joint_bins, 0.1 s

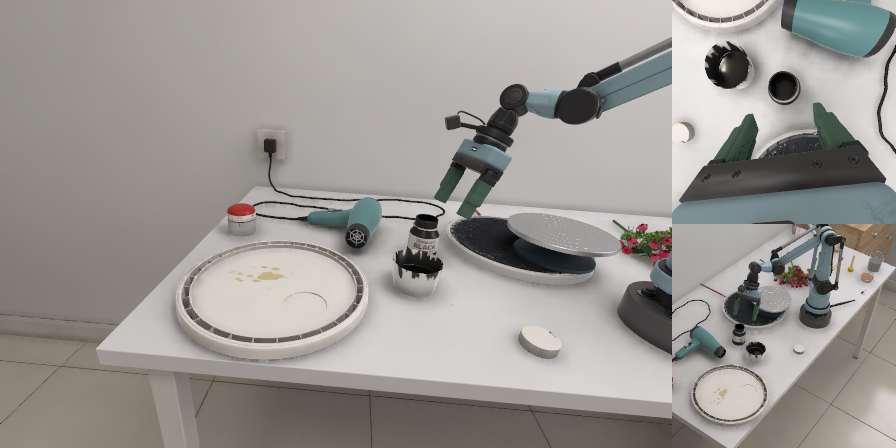R joints -4 5 124 19 78 121, 369 96 873, 19 34 -92, 88 -48 1, 78. Camera 64 701 1085, 67 -63 -40, -66 -75 6

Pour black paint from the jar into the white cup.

128 128 129 128 128 128 212
